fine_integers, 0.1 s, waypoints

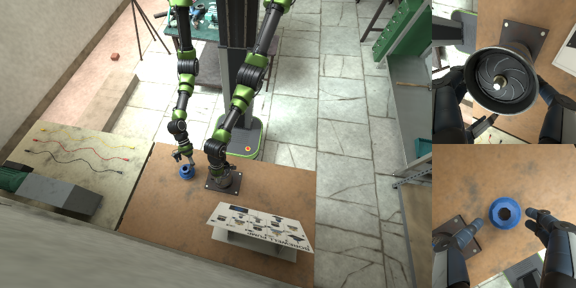R 658 -162 937, 36 -17 -92, -44 -90 0, 71, tips 0 -44 145, 12 44 146, -12 44 147. L 677 59 993, -27 -2 -96, 95 14 -27, 94, tips 0 56 145, 12 -56 146, -12 -54 147. Base. Camera 1019 225 1961, -44 -21 -87, -24 96 -10
65815,-16178,93662,29130,-6819,6065,7147,0,-4445,14511,1151,4397,14633,-1151,4428,14656,67674,5914,99289,-19279,-22146,2867,9394,0,5616,14522,1152,-5577,14620,-1152,-5399,14668,0,0,0

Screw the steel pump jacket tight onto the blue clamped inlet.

65924,-16122,93591,29119,-6813,6056,7145,0,-4498,14502,1152,4388,14630,-1151,4431,14651,67681,6166,99189,-19542,-21733,3248,7979,0,2168,14361,1151,-2609,14608,-1151,-2829,14631,28,25,0
